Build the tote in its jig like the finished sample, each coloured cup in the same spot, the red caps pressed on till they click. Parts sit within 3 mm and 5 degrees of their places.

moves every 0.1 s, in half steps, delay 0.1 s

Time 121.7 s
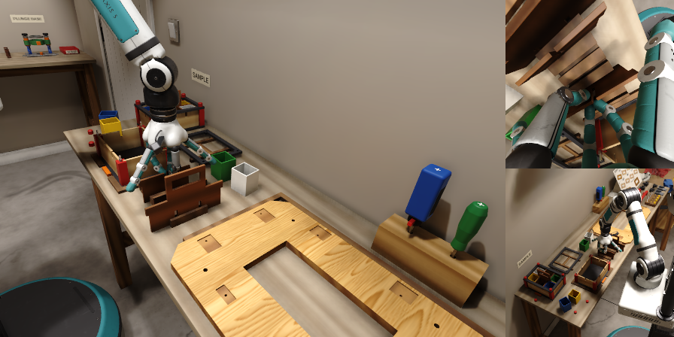C530 R453602420500600499436501577008t500489647i611464631m507510647r492510646l387464629e392457417

Rt500505500m497496500r503496500
Rt500500499m500500499r502498500
Rt500512492i500500499m494491493r506492494l503500502
Rt500523483i497501502m488483486r512484486l506501505
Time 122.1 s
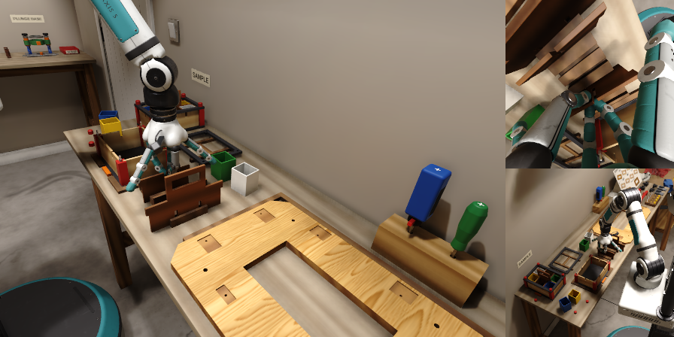C530 R453602420500600499436501577005t500491647i611464631m507509646r493509647l388464630e392457417

Rt500530476i495502505m484478480r516478479l506502505
Rt500528477i495502504r515479481l506502505
Ri496501503l506502505
R498488501t500527478i495501503l506502505
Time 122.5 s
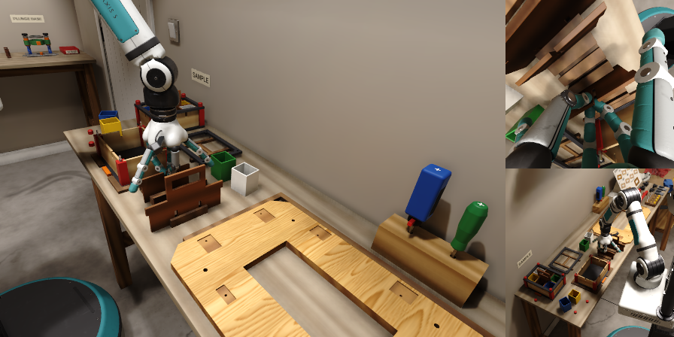C530 R453602420500600499436501577002t500493645i604467637m506508646r494508646l395466636e392457417

R498468501i494502504l506502504
R496460500i494502504l506502504
R496464500i494502504l507502504
R497478499l507502504
